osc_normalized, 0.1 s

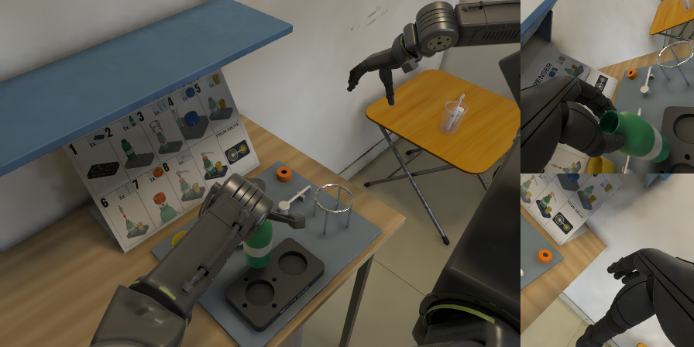R 431 -346 261, 0 0 -100, 100 0 0, 81, tips 13 -10 103, 18 89 104, 3 90 105, -11 90 102, -24 88 86. L 436 59 221, 8 -10 -99, -59 79 -13, 23, tips 12 -21 105, 20 -57 106, 5 -56 105, -8 -35 47, -18 -35 43. Base. Camera 121 422 800, 46 -55 -70, -78 -62 -3

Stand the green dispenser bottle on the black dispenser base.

[-0.001, 0.002, 0.001, 0.000, 0.000, 0.000, -1.00, 0.000, 0.000, 0.000, 0.000, 0.000, 0.000, 0.000, 0.000, 0.000, 0.000, 0.000, 0.000, 0.000, 0.000, 0.000, -0.052, 0.068, -0.024, -0.008, -0.005, 0.000, 0.81, 0.000, 0.000, 0.000, 0.000, 0.000, 0.000, 0.000, 0.000, 0.000, 0.000, 0.000, 0.000, 0.000, 0.000, 0.000, 0.000, 0.000, 0.000]
